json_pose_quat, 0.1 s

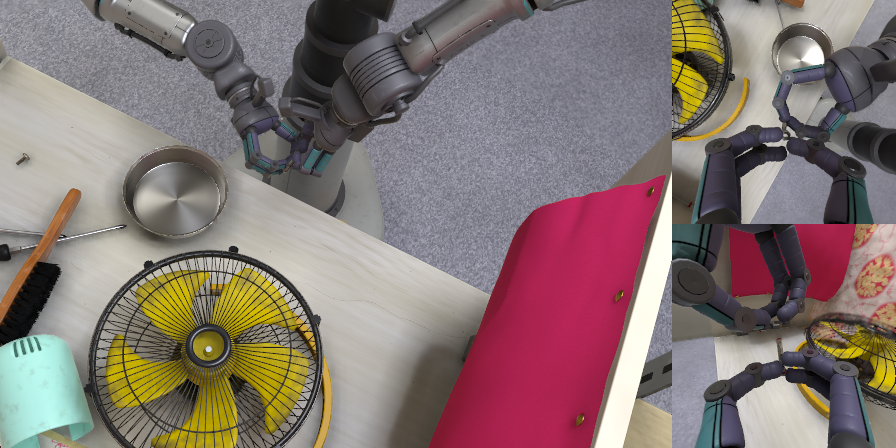R 351 32 174, 59 79 -18, 81 -55 22, 0, tips 0 -6 84, 8 4 85, -8 5 85. L 344 42 201, 14 -35 -93, -95 -32 -3, 1, tips 0 8 84, 8 -6 85, -8 -2 83. Camera 778 126 913, -46 -2 -89, -33 93 15
{"right": {"position": [0.351, 0.032, 0.174], "rotation": [0.221, -0.643, -0.421, -0.600], "gripper": 0.000, "thumb": [0.000, -0.006, 0.084], "index": [0.008, 0.004, 0.085], "middle": [-0.008, 0.005, 0.085]}, "left": {"position": [0.344, 0.042, 0.201], "rotation": [0.101, 0.797, -0.573, 0.163], "gripper": 0.001, "thumb": [0.000, 0.008, 0.084], "index": [0.008, -0.006, 0.085], "middle": [-0.008, -0.002, 0.083]}}

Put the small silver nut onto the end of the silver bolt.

{"right": {"thumb": [0.000, 0.006, 0.075], "index": [0.008, -0.005, 0.079], "middle": [-0.008, -0.007, 0.074]}, "left": {"position": [0.345, 0.042, 0.201], "rotation": [0.111, 0.795, -0.573, 0.168], "gripper": 0.000, "thumb": [0.000, 0.005, 0.082], "index": [0.008, -0.001, 0.082]}}
